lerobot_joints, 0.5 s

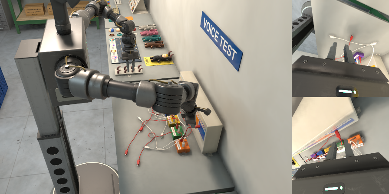R joints 94 33 -118 93 -43 -7 -12, 617 -216 171, 31 22 -92, -29 -90 -32, 24. L joints 93 71 -120 114 -53 7 43, 389 390 153, -2 -34 -94, 100 4 -3, 24. Torso joints 845. Base. Camera 181 -1137 1086, 16 78 -60, 98 -20 0
{"right_j1.pos": 93.5, "right_j2.pos": 33.5, "right_j3.pos": -117.9, "right_j4.pos": 92.9, "right_j5.pos": -43.3, "right_j6.pos": -7.0, "right_j7.pos": -11.9, "right_grip.pos": 22, "left_j1.pos": 93.5, "left_j2.pos": 70.8, "left_j3.pos": -119.8, "left_j4.pos": 114.1, "left_j5.pos": -52.7, "left_j6.pos": 6.5, "left_j7.pos": 43.1, "left_grip.pos": 22, "t1.pos": 845.1, "forward.pos": 0.0, "left.pos": 0.0, "turn_left.pos": 0.0}

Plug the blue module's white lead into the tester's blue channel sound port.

{"right_j1.pos": 89.1, "right_j2.pos": 35.4, "right_j3.pos": -108.2, "right_j4.pos": 97.2, "right_j5.pos": -57.6, "right_j6.pos": -1.7, "right_j7.pos": 44.5, "right_grip.pos": 22, "left_j1.pos": 93.1, "left_j2.pos": 70.8, "left_j3.pos": -119.4, "left_j4.pos": 114.0, "left_j5.pos": -52.8, "left_j6.pos": 6.5, "left_j7.pos": 43.1, "left_grip.pos": 22, "t1.pos": 845.3, "forward.pos": 0.0, "left.pos": 0.0, "turn_left.pos": 0.0}
